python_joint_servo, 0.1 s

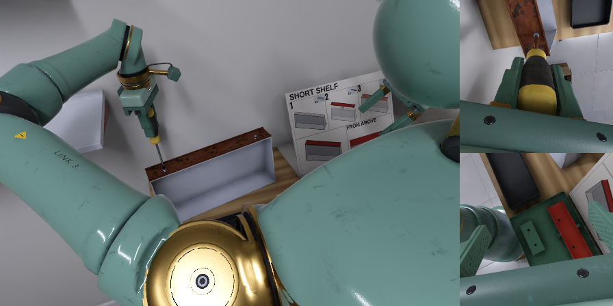R joints 31 62 -13 118 -109 101 -70, 396 -254 1146, 13 65 -75, 98 -20 0, 110. L joints 119 48 -111 87 -108 108 -106, 506 307 1186, 0 0 -100, -95 31 0, 29. Torso joints 423. Base. Camera -80 230 1568, 74 -15 -66, -25 -97 -7
right.servo_j([0.541, 1.090, -0.225, 2.065, -1.897, 1.766, -1.224])
right.gripper.move(0.110)
left.servo_j([2.072, 0.831, -1.941, 1.513, -1.877, 1.881, -1.858])
left.gripper.move(0.029)
torso.move(0.423)
base.move(0.000, 0.000, 0.000)

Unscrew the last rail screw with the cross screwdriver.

right.servo_j([0.545, 1.089, -0.227, 2.065, -1.899, 1.767, -1.222])
left.servo_j([2.040, 0.833, -1.903, 1.506, -1.911, 1.904, -1.352])
left.gripper.move(0.000)
